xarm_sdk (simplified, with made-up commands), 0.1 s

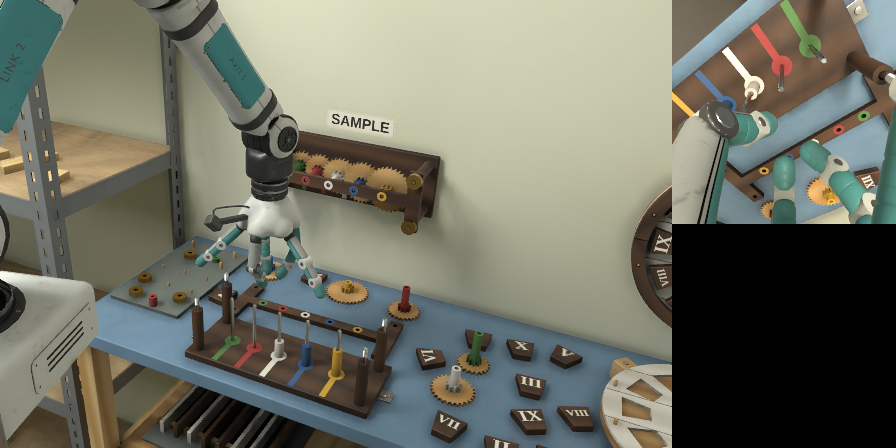R 460 -254 159, 0 0 -100, 97 -24 0, 27, tips 0 -22 146, 112 -37 130, 13 17 146, -12 17 146, -112 -36 129. Base. Camera -422 -462 688, 90 10 -43, 14 -99 6
arm.set_servo_cartesian([460.4, -253.8, 159.5, 179.8, 0.2, 76.1])
arm.set_gripper_position(143)
arm.move_thumb(0.0, -21.8, 146.5)
arm.move_index(112.3, -36.7, 129.6)
arm.move_middle(12.5, 17.1, 146.5)
arm.move_ring(-12.1, 17.1, 146.4)
arm.move_little(-112.3, -36.4, 129.0)
base.move(0.0, 0.0, 0.0)

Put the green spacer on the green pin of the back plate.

arm.set_servo_cartesian([501.9, -221.2, 148.3, 179.8, -0.1, 76.6])
arm.move_thumb(0.0, -22.0, 146.5)
arm.move_index(112.6, -36.8, 129.6)
arm.move_middle(12.7, 17.3, 146.6)
arm.move_ring(-12.0, 17.5, 146.5)
arm.move_little(-112.2, -36.7, 129.2)
base.move(0.0, 0.2, 0.0)
